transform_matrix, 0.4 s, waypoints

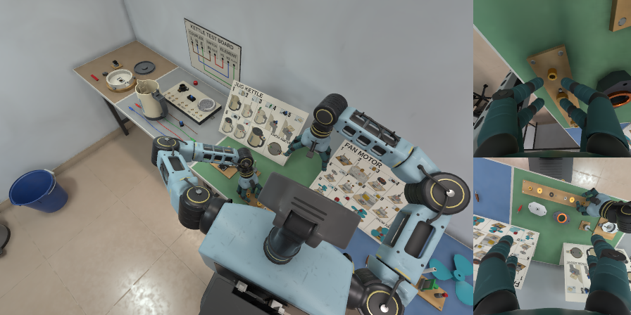R 412 9 372, 0 0 -100, 0 100 0, 112, tips 19 -66 131, 19 66 131, -19 66 131, -19 -66 131. L 336 162 47, -21 -29 -93, 82 -57 0, 24, tips 19 20 131, 19 -20 131, -19 -20 131, -19 20 131. Base. Camera -98 46 1020, 51 23 -83, 44 -90 2
right matrix: -1.000 0.001 -0.001 0.412 0.001 1.000 -0.001 0.009 0.001 -0.001 -1.000 0.372; gripper: 0.112; thumb: 0.019 -0.066 0.131; index: 0.019 0.066 0.131; middle: -0.019 0.066 0.131; ring: -0.019 -0.066 0.131
left matrix: 0.532 0.821 -0.206 0.336 0.767 -0.571 -0.294 0.162 -0.359 -0.002 -0.933 0.047; gripper: 0.024; thumb: 0.019 0.020 0.131; index: 0.019 -0.020 0.131; middle: -0.019 -0.020 0.131; ring: -0.019 0.020 0.131
base: 0.000 0.000 0.000

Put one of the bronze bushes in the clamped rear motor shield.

right matrix: -1.000 0.001 0.000 0.412 0.001 1.000 0.000 0.009 0.000 0.000 -1.000 0.371
left matrix: 0.530 0.823 -0.206 0.336 0.767 -0.569 -0.296 0.162 -0.361 -0.001 -0.933 0.033; gripper: 0.025; thumb: 0.019 0.021 0.131; ring: -0.019 0.021 0.131
